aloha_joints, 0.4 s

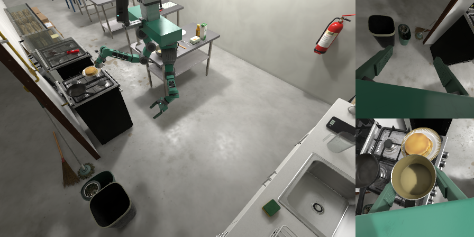R joints 20 -22 43 97 9 -99 -121, 458 -495 1074, 40 -53 -75, -80 -60 0, 80. L joints 63 -44 36 117 90 -117 153, 301 417 1047, 74 -24 -63, -26 -96 6, 104. Torso joints 414. Base. Camera 630 1307 2154, -33 -51 -79, -82 57 -2
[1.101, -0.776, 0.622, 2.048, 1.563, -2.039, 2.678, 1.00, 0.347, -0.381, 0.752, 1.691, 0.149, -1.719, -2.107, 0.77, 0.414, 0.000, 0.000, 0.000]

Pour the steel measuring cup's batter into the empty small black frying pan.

[1.103, -0.783, 0.620, 2.053, 1.562, -2.041, 2.676, 1.00, 0.353, -0.388, 0.752, 1.699, 0.151, -1.716, -2.115, 0.65, 0.414, 0.062, 0.040, 0.140]
